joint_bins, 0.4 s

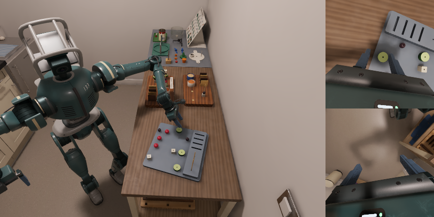R joints 145 87 -122 115 102 -109 29, 333 -417 233, 0 0 -100, 0 100 0, 110. L joints 75 81 -86 117 -127 75 79, 451 434 78, 40 30 -86, 59 -81 -1, 52. Torso joints 394. Base. Camera 976 -233 1011, -51 50 -70, 70 72 0

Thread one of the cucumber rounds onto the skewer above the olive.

128 128 128 128 128 128 128 255 138 118 109 125 122 125 139 121 128 128 128 128
